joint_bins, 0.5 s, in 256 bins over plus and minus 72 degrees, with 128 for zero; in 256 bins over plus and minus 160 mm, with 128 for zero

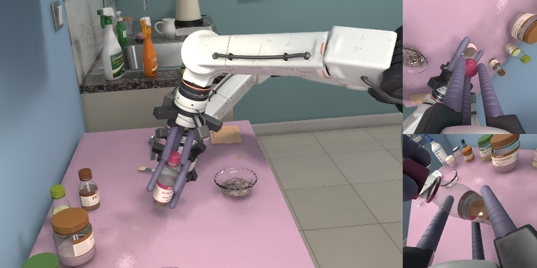R joints 99 67 68 103 -22 -18 96, 720 -203 81, 60 72 -35, 80 -50 33, 63. L joints 122 -8 64 59 103 77 142, 693 -203 174, 28 -20 -94, 94 28 22, 29. Torso joints 567. Camera 907 662 615, -28 -87 -40, -94 33 -6

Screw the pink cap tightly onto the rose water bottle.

128 128 128 128 128 128 128 120 127 128 128 127 128 128 128 43 128
